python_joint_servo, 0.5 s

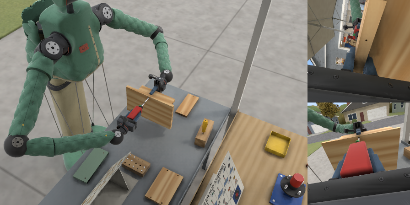R joints 47 65 -78 118 -8 38 -116, 579 -142 281, 0 100 0, 100 0 1, 42. L joints 31 53 -57 119 143 -34 1, 580 47 279, 1 -100 0, -2 0 -100, 18. Torso joints 852. Base. Camera 1259 -1173 1612, -34 62 -71, 87 49 2
right.servo_j([0.828, 1.140, -1.355, 2.056, -0.145, 0.669, -2.022])
right.gripper.move(0.042)
left.servo_j([0.533, 0.917, -0.988, 2.078, 2.492, -0.586, 0.013])
left.gripper.move(0.018)
torso.move(0.852)
base.move(0.000, 0.000, 0.000)

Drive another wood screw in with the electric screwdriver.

right.servo_j([0.829, 1.120, -1.358, 2.064, -0.142, 0.649, -2.011])
right.gripper.move(0.032)
left.servo_j([0.535, 0.896, -0.993, 2.080, 2.482, -0.575, 0.005])
left.gripper.move(0.000)
